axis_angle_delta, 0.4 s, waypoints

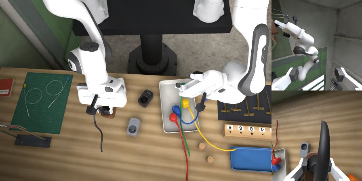R 779 -167 195, 58 9 -81, -14 -97 -20, 33. L 683 156 274, 0 -87 50, 0 50 87, 76. Camera 1069 50 1083, -39 -10 -92, -4 100 -9

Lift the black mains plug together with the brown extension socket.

right position: -3.2 9.5 9.0; rotation: 0.89 0.25 0.38 26.2; gripper: 0.0
left position: 0.0 0.0 0.0; rotation: 0.85 -0.51 0.13 0.1
